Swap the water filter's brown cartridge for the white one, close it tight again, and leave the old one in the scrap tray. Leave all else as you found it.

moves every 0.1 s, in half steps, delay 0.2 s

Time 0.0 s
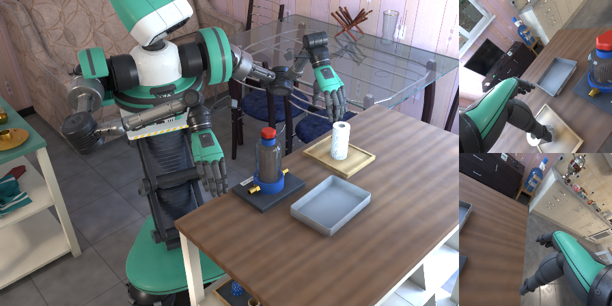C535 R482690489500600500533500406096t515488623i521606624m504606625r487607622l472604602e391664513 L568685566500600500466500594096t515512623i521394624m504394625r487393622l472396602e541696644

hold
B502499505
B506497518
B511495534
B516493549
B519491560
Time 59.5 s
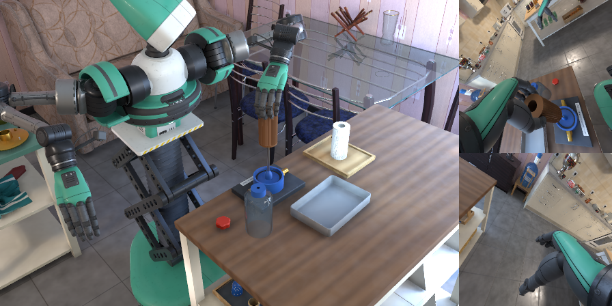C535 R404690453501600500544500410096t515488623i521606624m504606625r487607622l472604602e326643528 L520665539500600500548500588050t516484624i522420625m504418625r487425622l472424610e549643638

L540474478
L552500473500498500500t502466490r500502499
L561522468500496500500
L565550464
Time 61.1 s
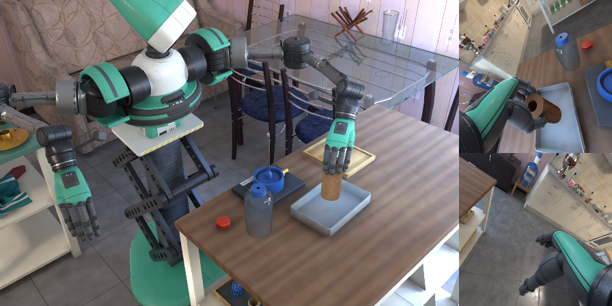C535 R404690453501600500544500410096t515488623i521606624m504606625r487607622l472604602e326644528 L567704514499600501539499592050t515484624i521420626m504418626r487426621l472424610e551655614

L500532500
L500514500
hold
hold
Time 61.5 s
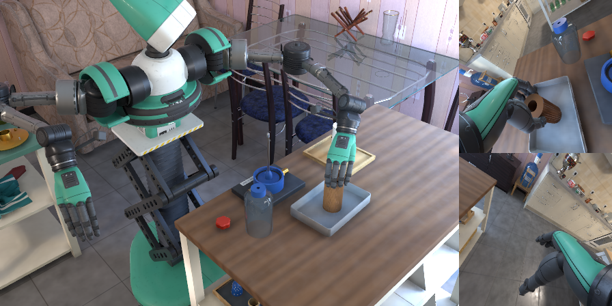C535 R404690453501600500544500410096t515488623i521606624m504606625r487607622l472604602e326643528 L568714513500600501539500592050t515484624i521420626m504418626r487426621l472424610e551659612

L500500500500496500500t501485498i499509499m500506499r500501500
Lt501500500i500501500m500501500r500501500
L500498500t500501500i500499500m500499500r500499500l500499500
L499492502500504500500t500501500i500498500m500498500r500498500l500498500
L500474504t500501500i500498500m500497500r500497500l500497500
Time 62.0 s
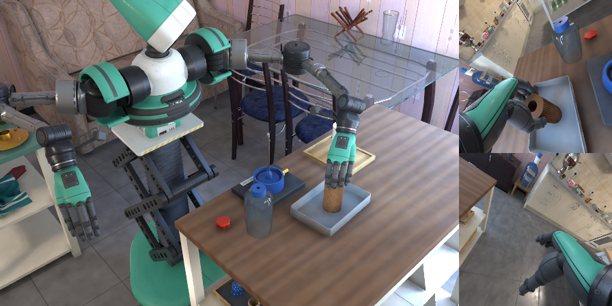C535 R404690453501600500544500410096t515488623i521606624m504606625r487607622l472604602e326643528 L568714513500600500538500593051t515485625i521420626m503418626r487426621l472424610e551659612

L503454508t500502500i500497500m500497500r500496500l500496500
L506452528t500509500i500492500m500492500r500489500l500489500
L513462549t500513500i500488500m500488500r500484500l500485498
L523478574500498500500t500513500i500488500m500488500r501484500l500487497
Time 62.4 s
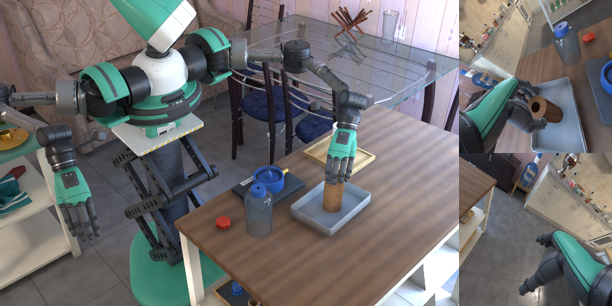C535 R404690453501600500544500410096t515488623i521606624m504606625r487607622l472604602e326643528 L568707514500600500539500592058t516488625i521416626m503414626r487422621l472420610e551657615

L528490590i500494500m501494500l500493497e501492579
L528496599500498500500m501500500
L527496601r500499500
L527498601
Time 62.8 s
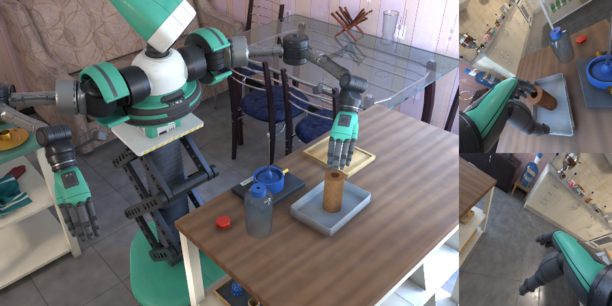C535 R404690453501600500544500410096t515488623i521606624m504606625r487607622l472604602e326643528 L572703528500600500538500592083t515501625i521404626m504402626r488405622l472406607e552655627

L528498599501498503500
L528496599
L528496599502498501500
L528496599
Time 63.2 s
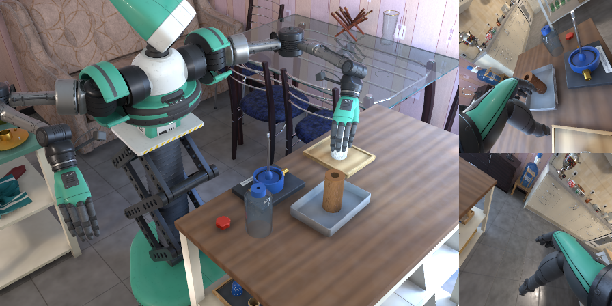C535 R404690453501600500544500410096t515488623i521606624m504606625r487607622l472604602e326643528 L578703550500600500537500593083t515502625i521404626m504404626r488404622l473407608e549656644

L529498598500498500500
L525498584
L519498568
L511498539502500501500
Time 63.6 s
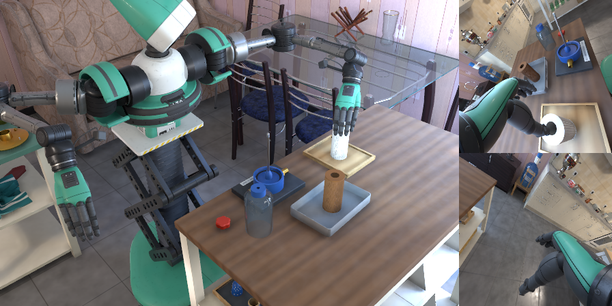C535 R404690453501600500544500410096t515488623i521606624m504606625r487607622l472604602e326643528 L585702574500600499536500593083t515502625i521404626m504404626r488404622l473407608e542656660

hold
hold
hold
L500500500
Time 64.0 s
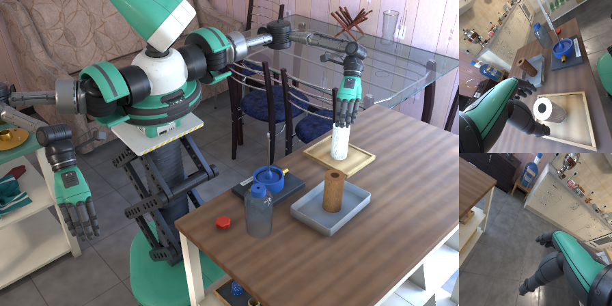C535 R404690453501600500544500410096t515488623i521606624m504606625r487607622l472604602e326643528 L587702581500600500535500593083t515502625i521404626m504404626r488404622l473407608e541656662

L500504500t500498500i500501500m500502500r500503500l500504501
L498524499t500493500i500507500m500507500r500508500l500510501
L495544497t500489500i500510500m500511500r500512500l500512501
L496552498t499490500i500510500m500511500r500512500
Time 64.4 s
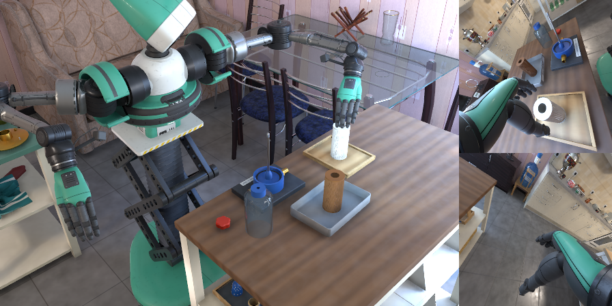C535 R404690453501600500544500410096t515488623i521606624m504606625r487607622l472604602e326643528 L587703581500600500535500594081t516501625i521405626m504405626r488406622l473411609e541656662

L498546499t499490500i500510500m500512500r500512500l499502499
L498526499t500490500i500510500m500511500r500505500l499502500
L500508500t500491500i500509500m500506500r500505500
Lt500503499m500500499r500503500l500502500
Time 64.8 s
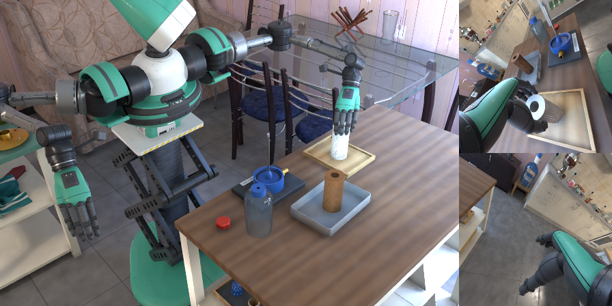C535 R404690453501600500544500410096t515488623i521606624m504606625r487607622l472604602e326643528 L586712580500600500535500593059t515490625i521416626m504417626r488419622l473421609e541657662

Lt501486498i499507499m500505498r500505500l500503500
Lt502469493i499515497m500510497
Lt504455487i499521495m500513497
Li499522494
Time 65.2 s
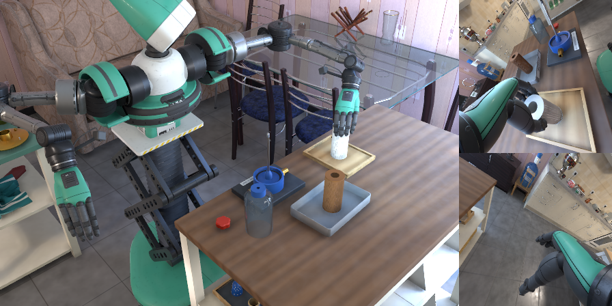C535 R404690453501600500544500410096t515488623i521606624m504606625r487607622l472604602e326643528 L586713580500600500536500593052t515489624i521423626m504421625r488424622l472423609e541657662

Lt504457486i499525493m500517496r500504500l500504500
L498496499t503461488i499524494m501517496
L498484499t502465491i499521496m501515497r500505499
L496468498t501470493i500518497m501512498
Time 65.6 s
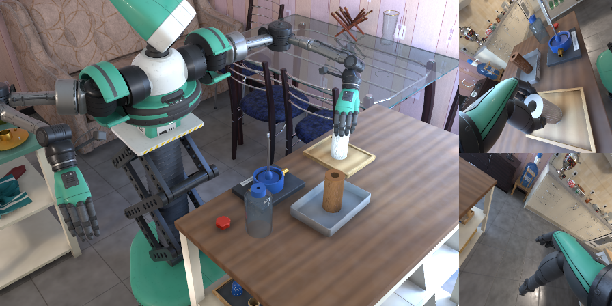C535 R404690453501600500544500410096t515488623i521606624m504606625r487607622l472604602e326643528 L586713580500600500535500593048t515485624i521423626m503421625r488427622l472427609e541657662

L485450490t501475495i500515497m501511498
L470436480500502500500t500481497i500512498m501509499r500502500
L448432469t500485498i499510499m500508499r500501500
L433434459500504500500t500487498i499508499m500507499
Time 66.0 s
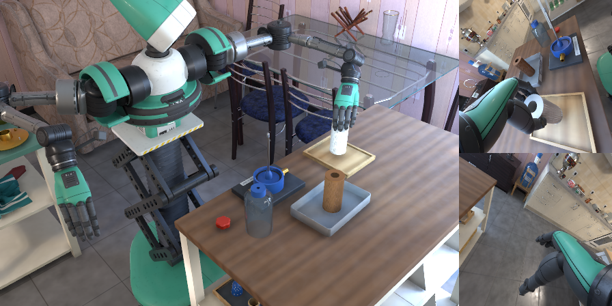C535 R404690453501600500544500410096t515488623i521606624m504606625r487607622l472604602e326643528 L583703578500600500536500593049t515486625i522423626m504421626r487429622l472428609e540656663

L426434456500506500500t500484498i499509499m500508499
L425434453t500477496i499512498m500510498r500502499
L427434454502504501500t501471494i499515497m500511497
L427434454501506503500t501470494i499516497
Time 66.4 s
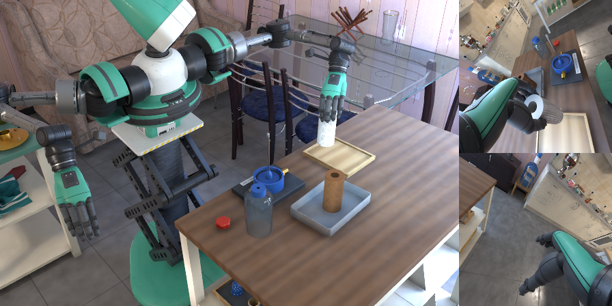C535 R404690453501600500544500410096t515488623i521606624m504606625r487607622l472604602e326643528 L570691570501600500539500592050t515487624i521423626m504422626r487429622l472428609e540655663

Re499500502 L427434454499506502500m501511497r501502500e514484473
L426436456i500515497e517478471
L427434454500504500500t501472494
L427434454500504500500
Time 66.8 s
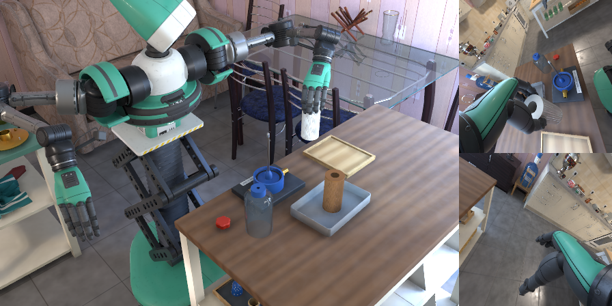C535 R404690453501600500544500410096t515488623i521606624m504606625r487607622l472604602e326643528 L554677560500600500542500591049t515487624i521424626m504422626r487429621l472428609e543653658

L427434454500504500500
L426436456499506502500t501473495i499513498
L423444452499506502500
L422456451e508466444
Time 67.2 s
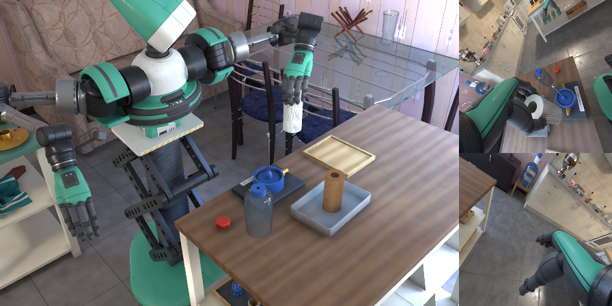C535 R404690453501600500544500410096t515488623i521606624m504606625r487607622l472604602e326643528 L536661549500600501545499589049t515487624i522424626m504422626r488429622l472428609e548647645

L430480456500504500500t501475495m500510498
L444498465
L469504482t501476496
Li499512498
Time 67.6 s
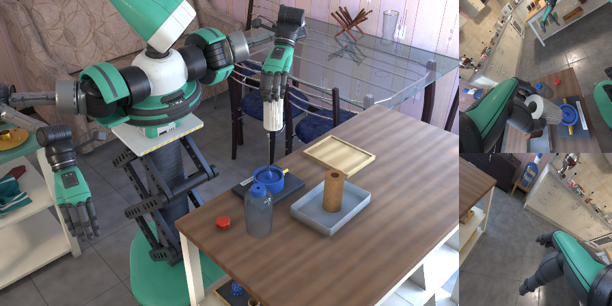C535 R404690453501600500544500410096t515488623i521606624m504606625r487607622l472604602e326644528 L521656539500600501548499588049t515487624i522424626m504422626r488429622l472428609e549641634

L499500502
hold
L500502500
L499516497497500501500
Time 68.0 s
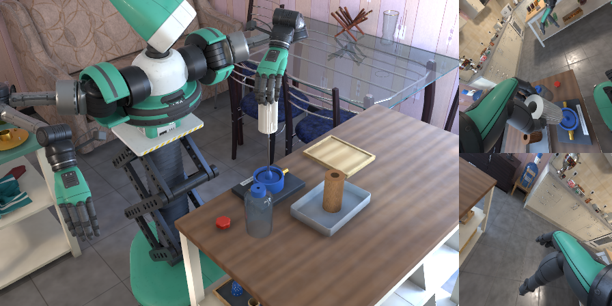C535 R404690453501600500544500410096t515488623i521606624m504606625r487607622l472604602e326644528 L520656539500600500548500588049t515487624i521424626m504422626r488429622l472428609e549641634

L498534499496500500500
L500552500
L502566501
L500584500
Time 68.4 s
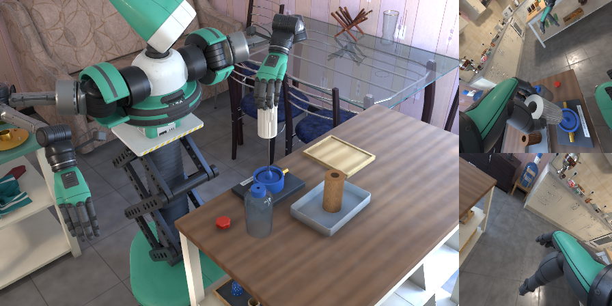C535 R404690453501600500544500410096t515488623i521606624m504606625r487607622l472604602e326644528 L520661538500600499548501588049t515487624i521424626m504422626r488429622l472428609e550643635

L500598500e498524521
L500602500
L499592502
L499578502t501475496
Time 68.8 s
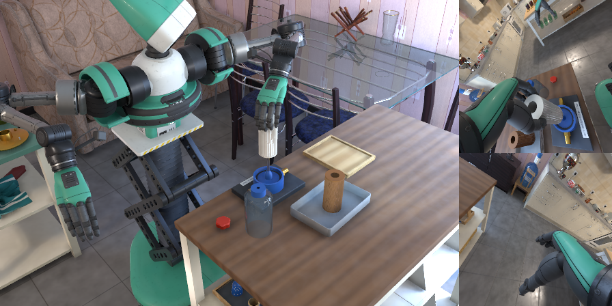C535 R404690453501600500544500410096t515488623i521606624m504606625r487607622l472604602e326643528 L520683538500600499548501588049t515487624i521424626m504422626r488429622l472428609e549650640

L500560500
L500546500
L500536500
L500530500
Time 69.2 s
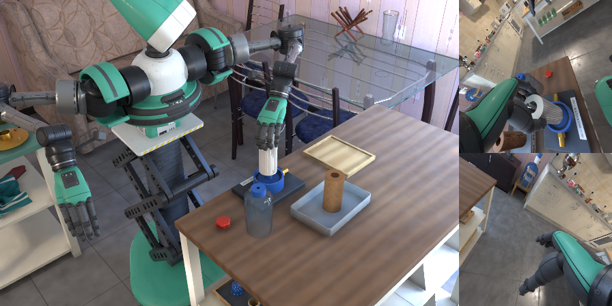C535 R404690453501600500544500410096t515488623i521606624m504606625r487607622l472604602e326643528 L520696538500600499548501588049t515487625i521424626m504422626r488429622l472428609e549654642

L500524500
L499514502
L499504502
hold
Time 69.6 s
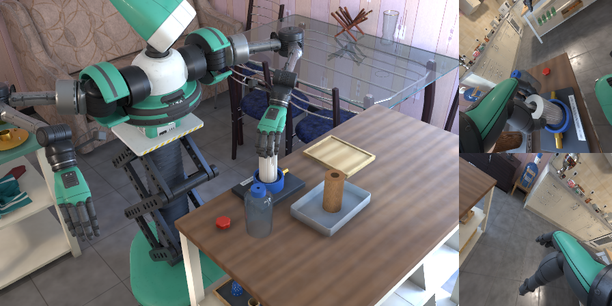C535 R404690453501600500544500410096t515488623i521606624m504606625r487607622l472604602e326643528 L520702538500600498548502588049t515487625i521424626m504422626r488429622l472428609e549656642

L502502501t501474495i499513497m501510498
Lt500481497i499510498m501508498
L500502500502498501500t500493500i500503500m500503500r500501500
L500500500502496501500t500501500i500499500m499500500r500499500l500499500
L502498501500498500500t500501500i500499500m500499500r500498500l500498500
L501492503500502500500t500501500i500498500m500498500r500497500l500497500
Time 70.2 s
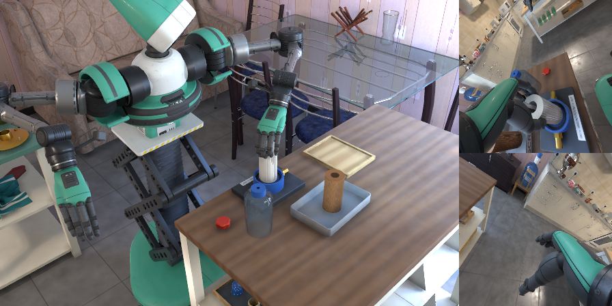C535 R404690453501600500544500410096t515488623i521606624m504606625r487607622l472604602e326643528 L520702538500600499547501588051t515488625i521423626m504421626r488429622l472428609e549656642

L499472502t500502500i500498500m500497500r500497500l500497500
L500446500500502500500t500505500i500493500m500494500r500493500l500493500e500478496
L499424497t500507500i500490500m500491500r500486500l500484499
L497414492t500505500m500494500r500487500
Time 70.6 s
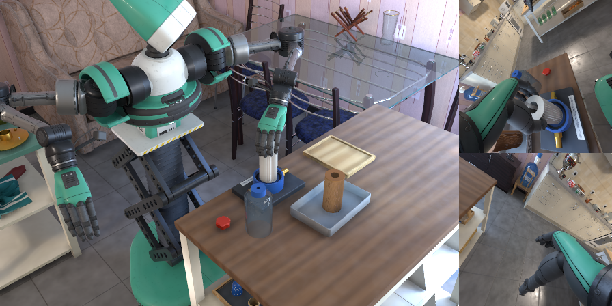C535 R404690453501600500544500410096t515488623i521606624m504606625r487607622l472604602e326643528 L520700539500600499547501588055t515490625i522421626m504419626r487426622l472426609e549655642

L493430474500494500500m500497499l501491499
L489454452500488500500t500500499l501498500
L484482425502482501500t500499500i499500500
L481504405502478501500
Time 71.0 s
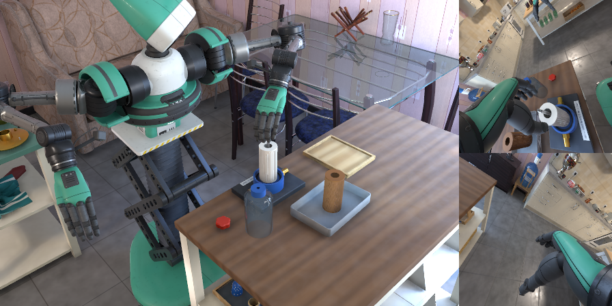C535 R404690453501600500544499410096t515488623i521606624m504606625r487607622l472604602e326643528 L519684536500600498546501589069t515496625i522411626m504412626r487412622l472410609e550650638

L477522399500476500500e498480402
L477532399498476499500
L476536401498476499500
L477538403498478499500
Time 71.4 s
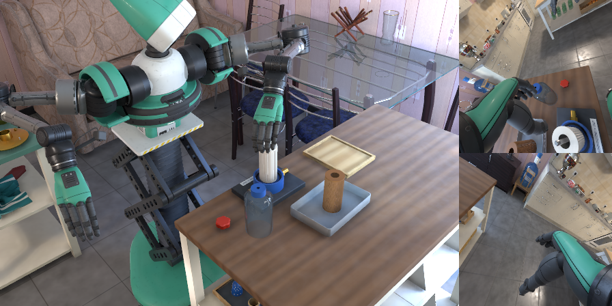C535 R404690453501600500544500410096t515488623i521606624m504606625r487607622l472604602e326643528 L515684515500600500530500595069t515495625i521411626m504411625r487412622l473410609e551646614

L481536414498480499500
L485530432498482499500
L492518462
L497506487498496499500
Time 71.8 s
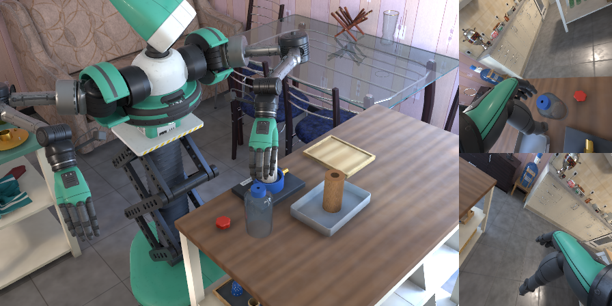C535 R404690453501600500544500410096t515488623i521606624m504606625r487607622l472604602e326643528 L510691497500600500517500599069t515495625i521411626m504411625r487412622l473410609e547646600

hold
hold
L502524501t500498500i500501500m500503500r500502500l500502500
L500548500t500493500i500506500m500508500r500508500l500508500e502512501
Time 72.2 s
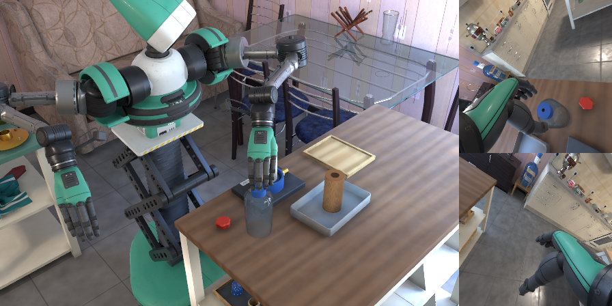C535 R404690453501600500544500410096t515488623i521606624m504606625r487607622l472604602e326643528 L509693492500600500512500599069t515495625i521411626m504411625r487412622l473410609e545646595

L500554500t500489500i500510500m500512500r500512500l500511500
L500544500t500490500i500510500m500512500r500512500l500511500
L499528502t500490500i500511500m500512500r500512500l500512500
Lt500490500i500512500m500505500r500506500l500505500
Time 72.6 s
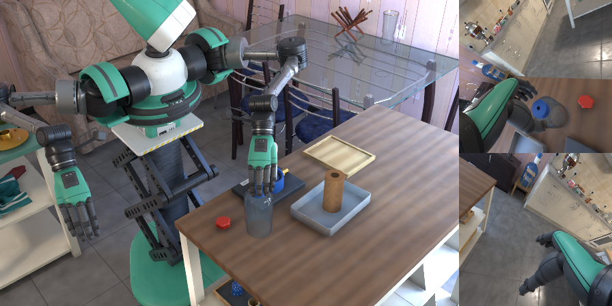C535 R404690453501600500544500410096t515488623i521606624m504606625r487607622l472604602e326643528 L509702492500600500512500599052t515487625i521419626m504421625r487421622l473420609e546650595

Lt500491500i500507500m501500500r500506500l500504500
Lt500500499i500502499m500501499r500504500l500504500
Lt501486496i500508497m500507498r500504500
Lt503470490i500517495m500512497
